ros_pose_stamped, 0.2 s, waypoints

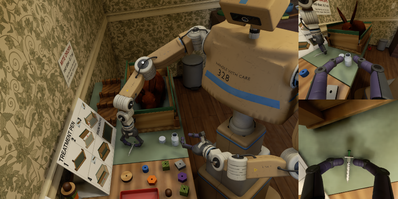R 465 -347 -2, 0 0 -100, -56 83 0, 20, tips 0 -18 130, 0 18 130. L 304 -94 140, -14 -96 -26, -99 15 0, 24, tips 0 20 146, 0 -20 146. Base. Camera 850 468 984, -44 -66 -61, -78 62 -12
right_pose: {position: {x: 0.4648, y: -0.3469, z: -0.0018}, orientation: {x: -0.294, y: 0.956, z: 0.000, w: 0.000}}
right_gripper: {position: 0.0198}
right_thumb: {thumb_x: 0.0000, thumb_y: -0.0183, thumb_z: 0.1299}
right_index: {index_x: 0.0000, index_y: 0.0181, index_z: 0.1303}
left_pose: {position: {x: 0.3042, y: -0.0936, z: 0.1397}, orientation: {x: 0.519, y: -0.601, z: 0.398, w: 0.459}}
left_gripper: {position: 0.0236}
left_thumb: {thumb_x: 0.0000, thumb_y: 0.0202, thumb_z: 0.1458}
left_index: {index_x: 0.0000, index_y: -0.0201, index_z: 0.1465}
base: {forward: 0.0000, left: 0.0000, turn_left: 0.000}

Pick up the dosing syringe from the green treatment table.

right_pose: {position: {x: 0.4649, y: -0.3467, z: -0.0023}, orientation: {x: -0.294, y: 0.956, z: 0.000, w: 0.001}}
right_gripper: {position: 0.0135}
right_thumb: {thumb_x: 0.0000, thumb_y: -0.0133, thumb_z: 0.1300}
right_index: {index_x: 0.0000, index_y: 0.0130, index_z: 0.1304}
left_pose: {position: {x: 0.3043, y: -0.0934, z: 0.1395}, orientation: {x: 0.519, y: -0.601, z: 0.398, w: 0.460}}
left_gripper: {position: 0.0243}
left_thumb: {thumb_x: 0.0000, thumb_y: 0.0212, thumb_z: 0.1461}
left_index: {index_x: 0.0000, index_y: -0.0204, index_z: 0.1466}
